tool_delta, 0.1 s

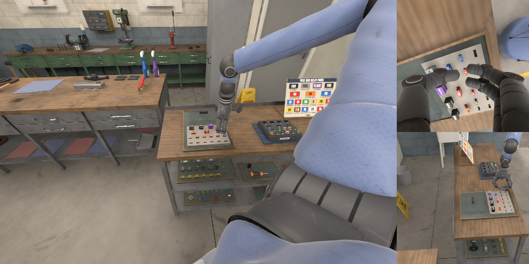R 138 529 645, 1 100 2, -30 2 -95, 12, tips 0 -18 159, 15 17 160, -15 16 160. Base. Head -37 40. Camera 613, 0 65 76, 100 0 0

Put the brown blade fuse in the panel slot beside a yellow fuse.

R449520500501499500501t500500500i500500500m500500500 B500500500 E501500
